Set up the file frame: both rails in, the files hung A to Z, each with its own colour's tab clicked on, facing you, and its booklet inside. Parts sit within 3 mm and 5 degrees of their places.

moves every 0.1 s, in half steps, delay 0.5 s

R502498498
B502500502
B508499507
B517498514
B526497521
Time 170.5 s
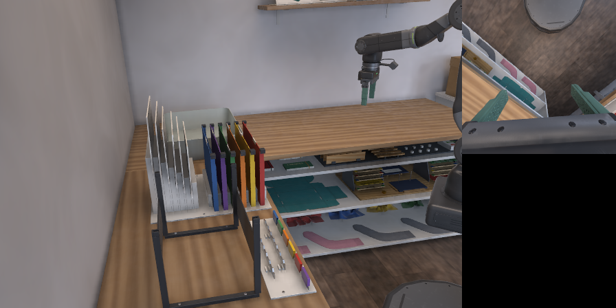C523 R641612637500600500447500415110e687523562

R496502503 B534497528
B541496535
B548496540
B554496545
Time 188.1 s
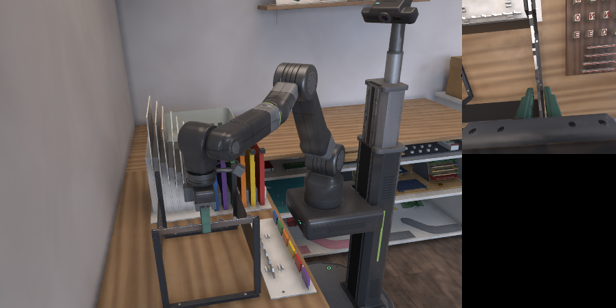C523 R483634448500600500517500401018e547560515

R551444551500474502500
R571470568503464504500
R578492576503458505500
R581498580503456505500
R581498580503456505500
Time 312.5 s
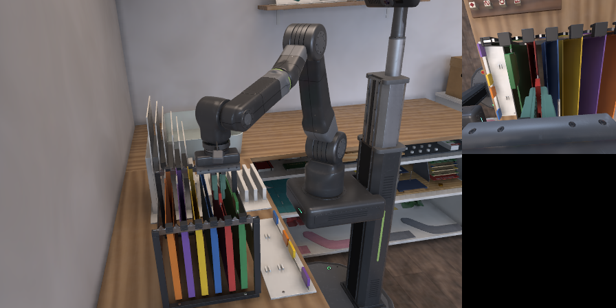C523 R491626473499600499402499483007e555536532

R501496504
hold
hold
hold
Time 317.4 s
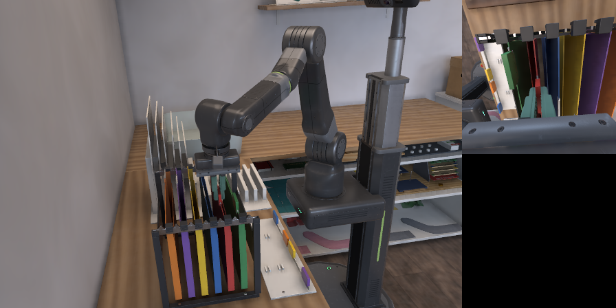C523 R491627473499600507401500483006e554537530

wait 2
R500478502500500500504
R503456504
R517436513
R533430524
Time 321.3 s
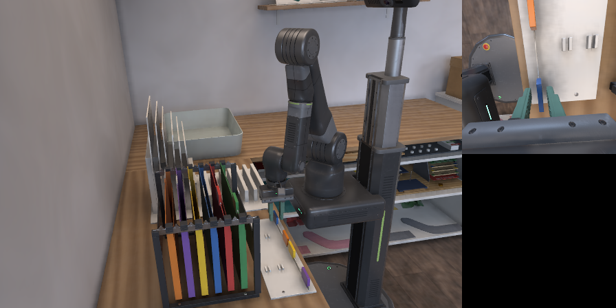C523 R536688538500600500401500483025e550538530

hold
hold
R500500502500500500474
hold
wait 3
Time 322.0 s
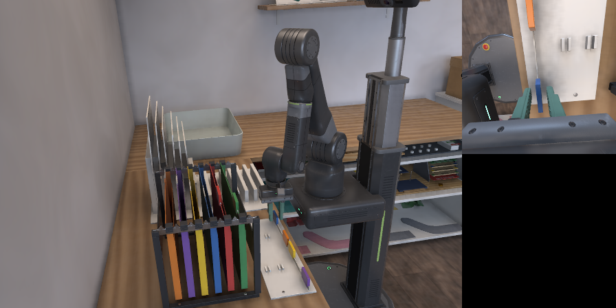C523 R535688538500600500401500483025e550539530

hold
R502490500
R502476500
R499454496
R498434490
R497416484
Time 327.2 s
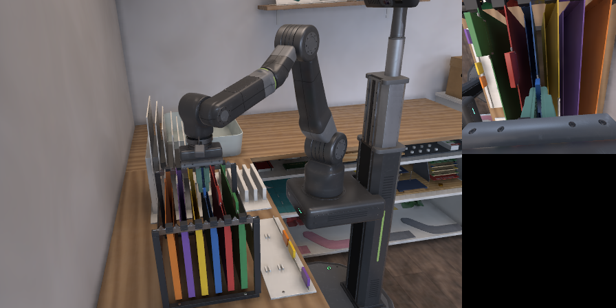C523 R480627483500600500402500482006e550536535

R503506504
R503494504
R503486504
R502484502
R502490502
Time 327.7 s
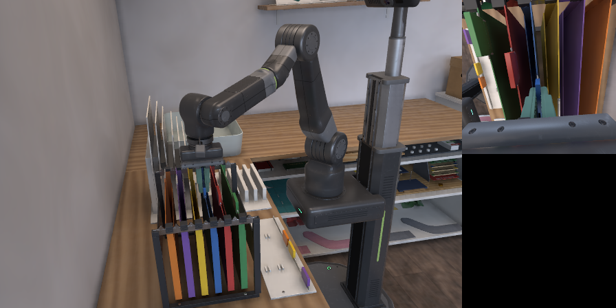C523 R480627483499600499402499482007e550536535

hold
hold
R500502502
R498504502
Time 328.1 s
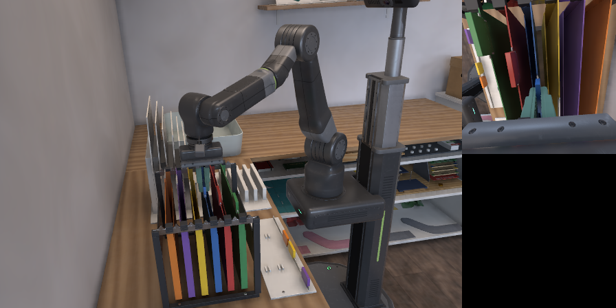C523 R480625483500600500402500482006e551536535

R498506502
R500504502
R502502502
R502500502500500500515
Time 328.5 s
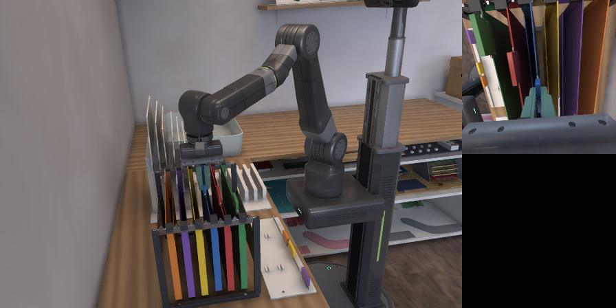C523 R480625483500600500402500482006e551536535

hold
hold
R501498504
hold
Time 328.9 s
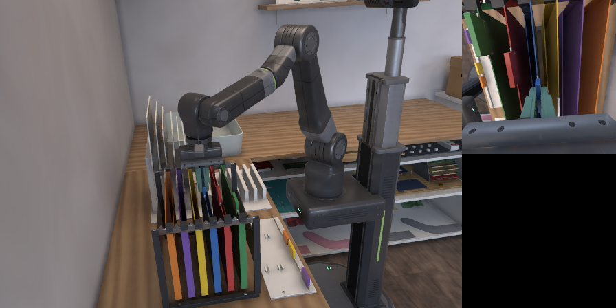C523 R480626483500600500402500482006e550536535

hold
hold
hold
R502476502500500500504
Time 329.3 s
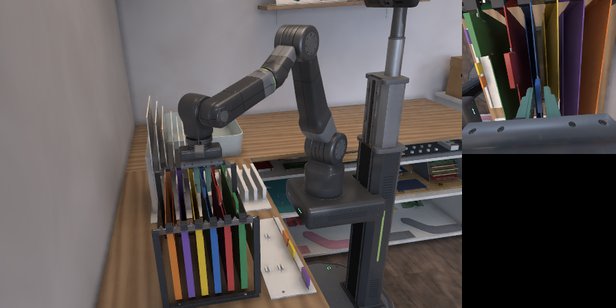C523 R480627483500600500402500482021e550536535

R507454503
R524438506
R547438511
R576460515
R602490518
R610504519
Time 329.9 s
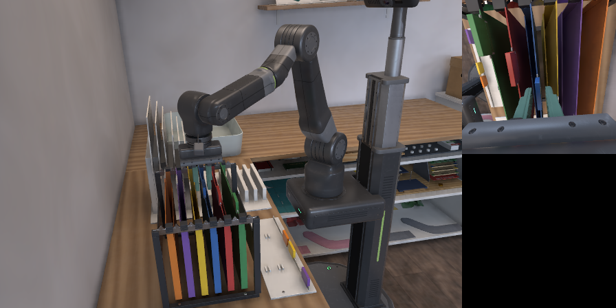C523 R480623483500600500402500482024e550536535

R610506519
R610506519
R610510519
R606522520
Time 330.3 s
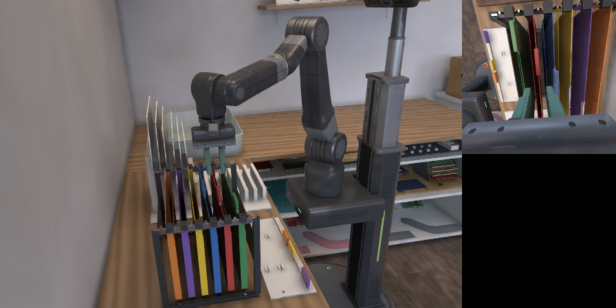C523 R495614486500600500402500482025e562530544

R599540517
R584562514
R565580509
R544596506
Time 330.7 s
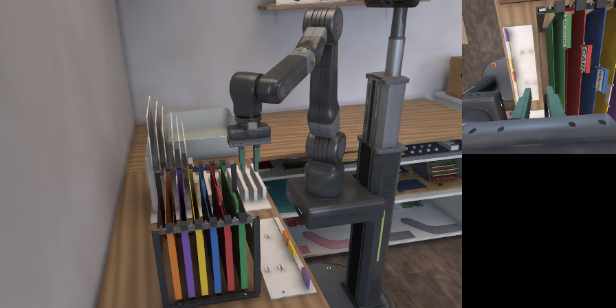C523 R515616489500600500402500482025e572527552

R527604503
R517608503
R513608502
R511608502
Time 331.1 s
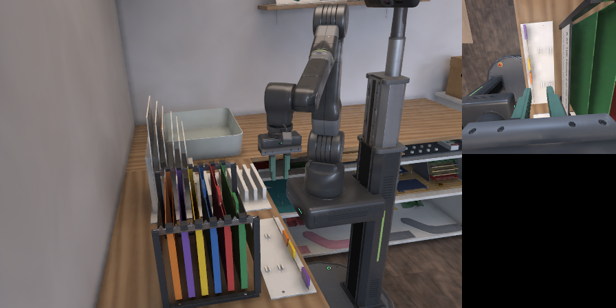C523 R535626492500600500402500482025e580525561

R511608502
R511606502
R511602502
R509588502
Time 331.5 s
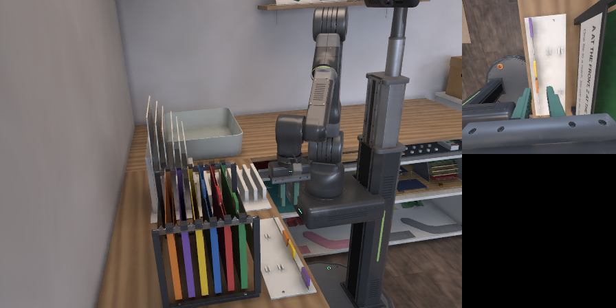C523 R540648493500600500402500482025e577526552

R504572501
R500556502
R500542502
R500522502
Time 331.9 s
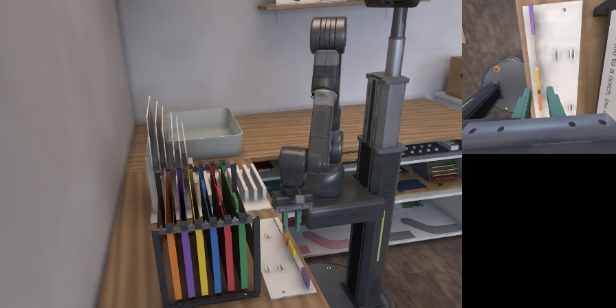C523 R543672493500600501402500482025e572532533

hold
hold
hold
hold
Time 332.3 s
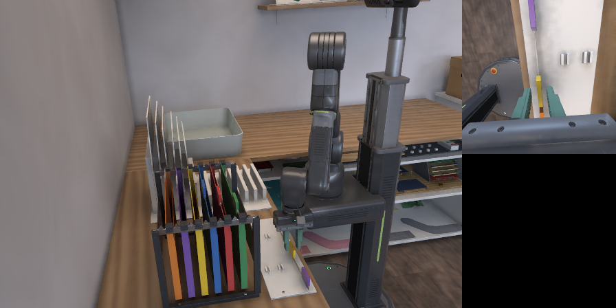C523 R544687493500600500402500482025e567542515

R500500500
R498500500
R498500500
hold
hold
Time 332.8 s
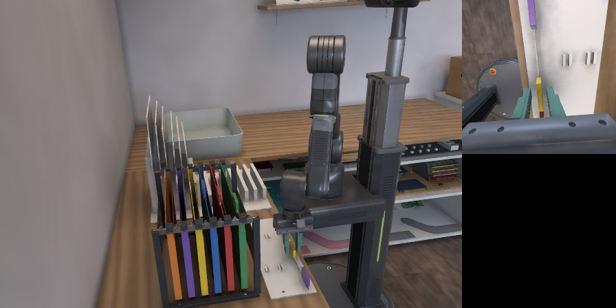C523 R544688493500600500402500482025e567542514

R500498502500500500474
hold
hold
R500500500
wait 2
R500492502
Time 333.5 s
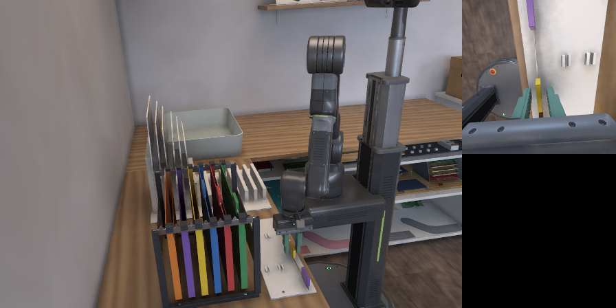C523 R543688493500600500402500482025e567543514

R500476502
R499454504
R495432505
R493412505
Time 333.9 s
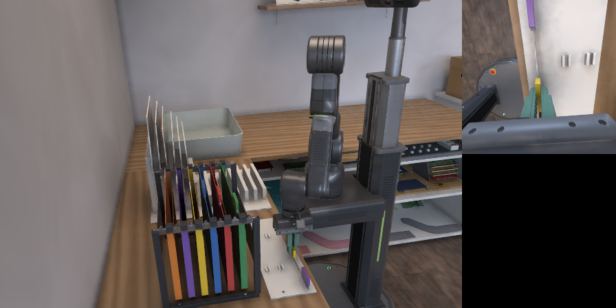C523 R543688493500600500402500482007e567543514

R491398508
R491392508
R489390508
R489390508
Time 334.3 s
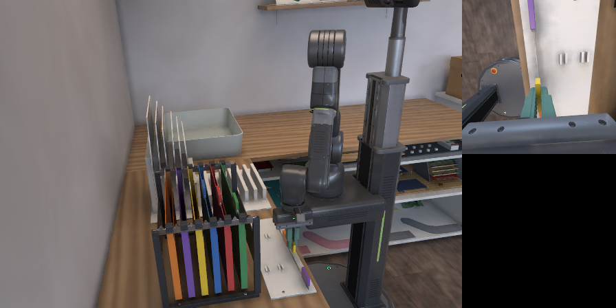C523 R543682493500600500402500482007e568539519

R489390508
R489390506
R487392507
R475396505
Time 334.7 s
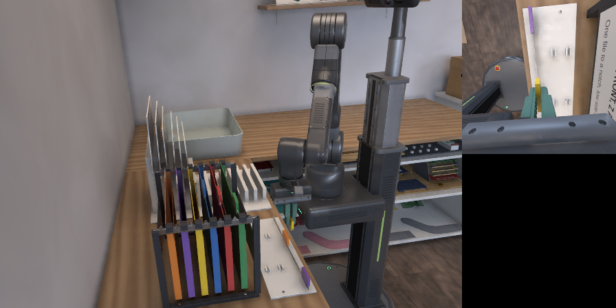C523 R541657494500600500402500482007e575528544

R456402505
R433420503
R413442501
R398466498
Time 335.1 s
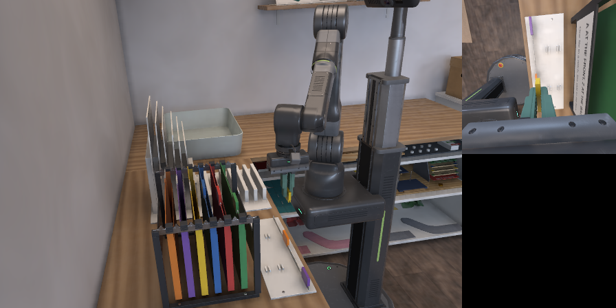C523 R539636495500600500402500482006e579525558

R391486497
R389496498
R389500498
R389500498
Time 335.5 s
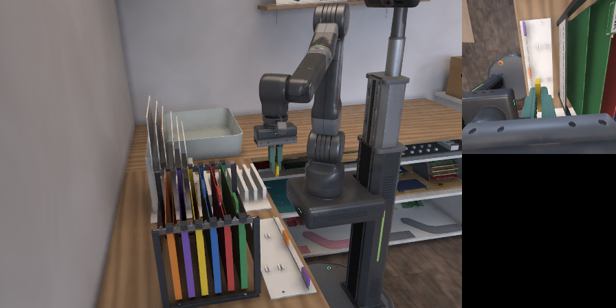C523 R526616496501600500402501482006e580525563

R389500498
R389500498
R391500497
R408508500
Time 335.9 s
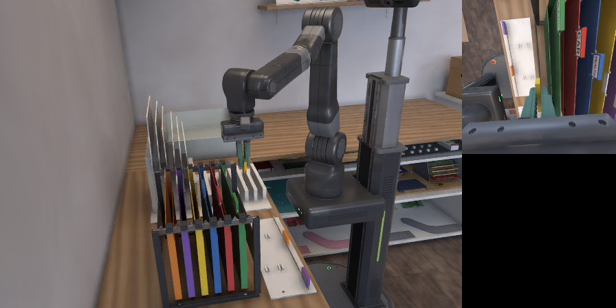C523 R505614495501600500402501482006e572526555

R435522501
R464532501
R486538501
R500532500
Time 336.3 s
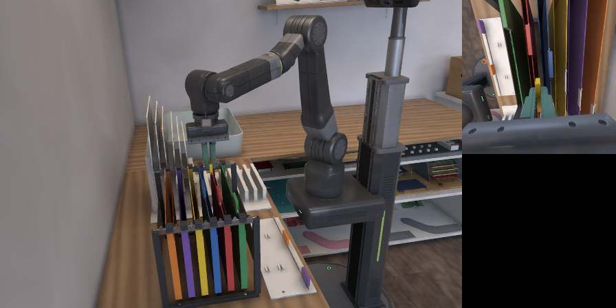C523 R482614494501600500402501482006e558531545

R504516501
hold
hold
hold
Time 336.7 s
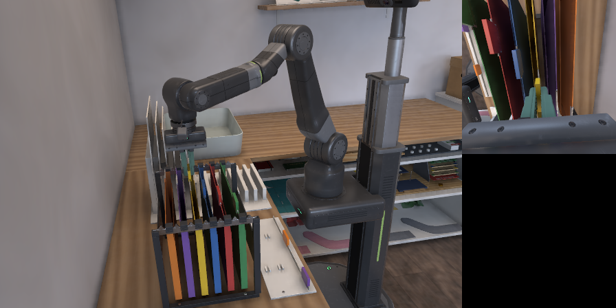C523 R469621494500600500402501482006e546537538

hold
hold
R505498503
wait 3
R500504502498502500500
R500510502
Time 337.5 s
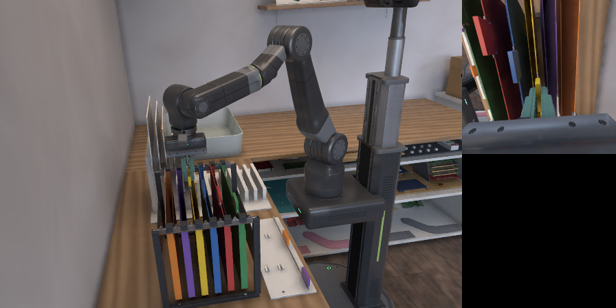C523 R469623494500600500402500482006e546537538

R502512502
R502512502
R502514502
R500516502
R502520502
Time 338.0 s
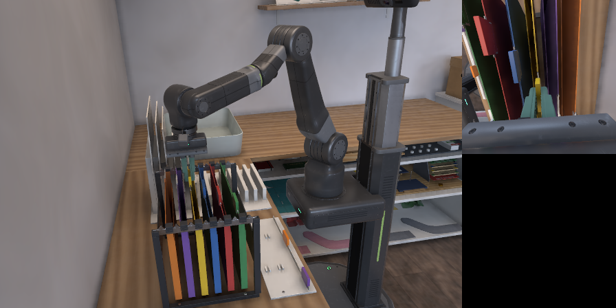C523 R469624494500600500401500483006e545537538

R502528502
R503528504
R503526504
R503516504
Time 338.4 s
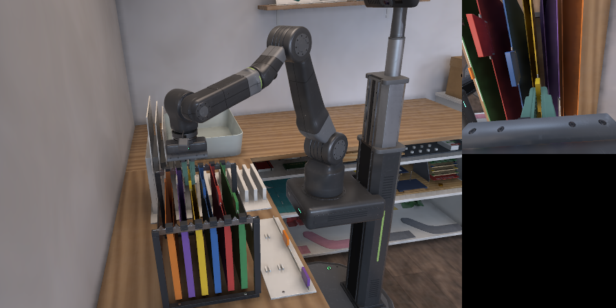C523 R469626494500600499401500483006e545537538

R503506504
R503494504502500500500
R503486504
R502484502
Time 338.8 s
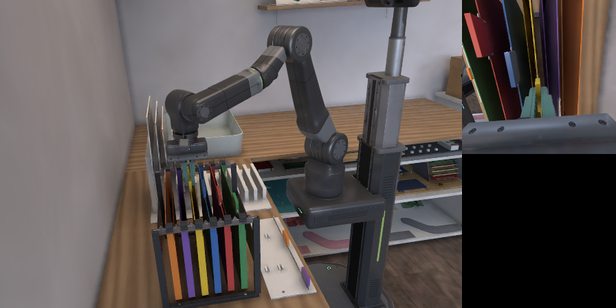C523 R469627493499600499401499483007e545537538

hold
hold
hold
R500500502
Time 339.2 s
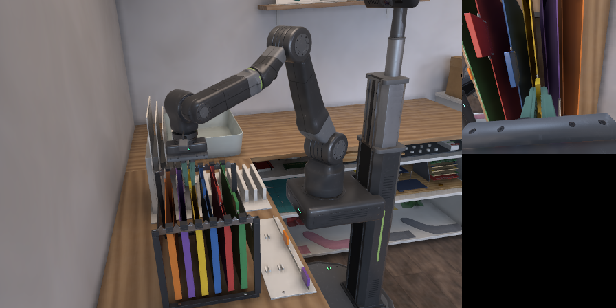C523 R469626494500600500401500483007e545537538

R501504504
R501506504
R500506502
R500504502
R502500502500500500515
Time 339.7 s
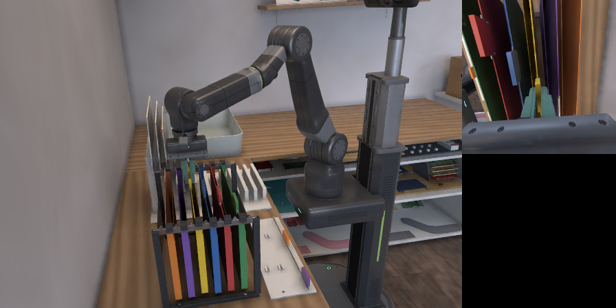C523 R469625494500600500401500483006e546537538

R503498504
hold
hold
R502500502
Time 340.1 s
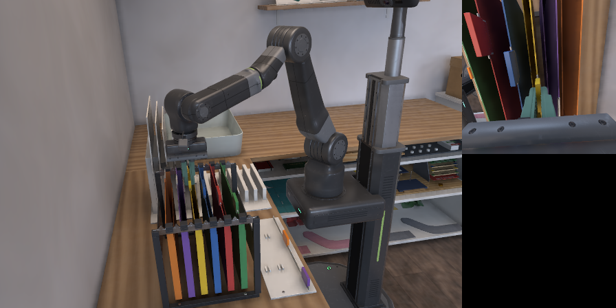C523 R469626494500600500401500483006e545537538

hold
hold
hold
R500474502500500500504
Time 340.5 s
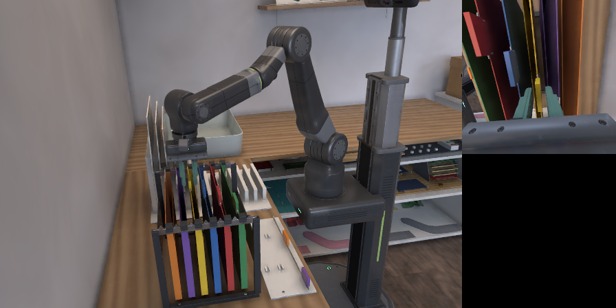C523 R469626494500600500401500483021e545537538

R505450503
R527436501
R555440497
R584462493
R604488491
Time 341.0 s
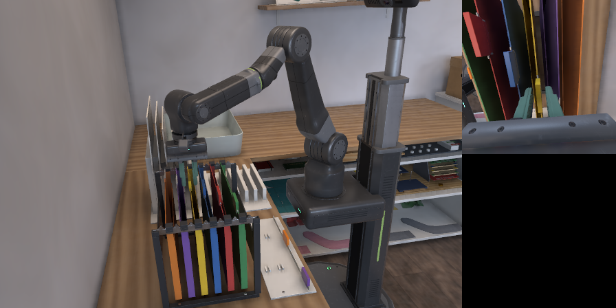C523 R469626494500600500401500483021e545537538

R615502491
R616506491
R616506491
R615506491
